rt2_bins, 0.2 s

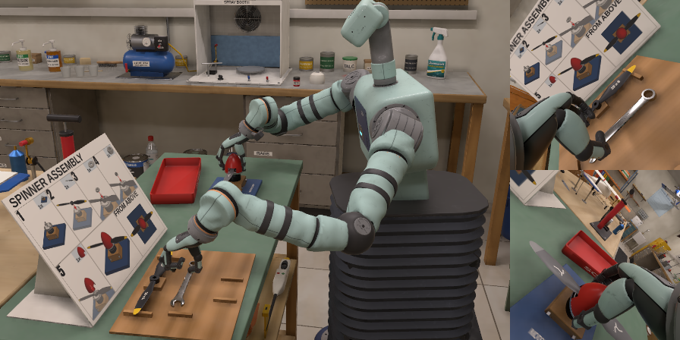R 501 -64 82, 0 0 -100, 98 -18 0, 48, tips 13 3 106, 18 63 105, 3 64 105. L 585 480 46, 0 0 -100, -99 12 0, 14, tips 14 -21 90, 14 -59 91, 6 -36 62. Base. Camera 416 1499 683, 1 -93 -36, -100 -1 -1

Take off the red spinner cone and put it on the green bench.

0 128 128 130 128 128 128 150 128 128 128 128 128 128 128 128 128 128 128 128 128 128 128 210 128 128 128 128 128 128 128 128 128 128 128 128
